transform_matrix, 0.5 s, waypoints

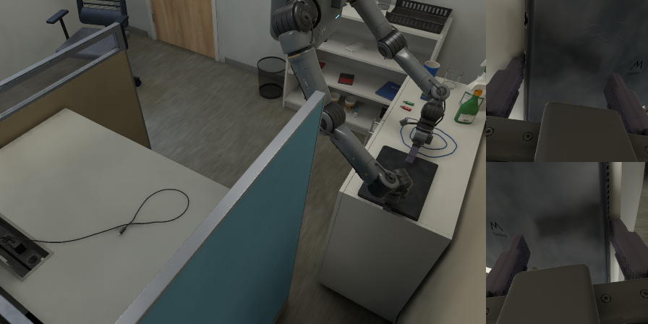R 529 -228 817, 1 45 -90, -1 -89 -45, 94. L 534 38 818, -1 -45 -90, 0 -90 45, 94. Base. Camera 527 -1310 1953, -38 59 -71, 85 53 -1
right matrix: 1.000 -0.014 0.006 0.529 -0.015 -0.895 0.446 -0.228 0.000 -0.446 -0.895 0.817; gripper: 0.094
left matrix: 1.000 -0.005 -0.010 0.534 -0.009 -0.895 -0.446 0.038 -0.007 0.446 -0.895 0.818; gripper: 0.094
base: 0.000 0.000 0.000

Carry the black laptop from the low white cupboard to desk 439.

right matrix: 1.000 -0.011 0.008 0.530 -0.014 -0.884 0.467 -0.209 0.002 -0.468 -0.884 0.820
left matrix: 1.000 -0.009 -0.011 0.533 -0.013 -0.883 -0.469 0.019 -0.006 0.469 -0.883 0.820
